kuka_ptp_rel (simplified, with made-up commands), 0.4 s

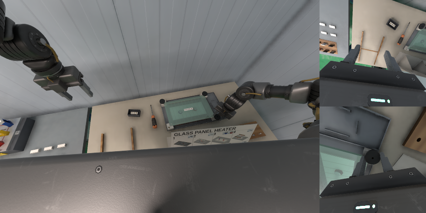R joints 73 59 -116 98 -51 -14 -2, 406 -444 897, 0 0 -100, -78 -63 0, 41. L joints 132 47 -119 136 -72 22 4, 389 303 1248, 0 0 -100, 16 -99 0, 70. Torso joints 923. Base. Camera 116 -4 1601, 49 -3 -87, -6 -100 0

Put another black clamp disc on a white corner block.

R: PTP_REL {A1 0.10, A2 0.05, A3 0.03, A4 0.09, A5 -0.13, A6 0.02, A7 0.04}
R: GRIP(54.1)
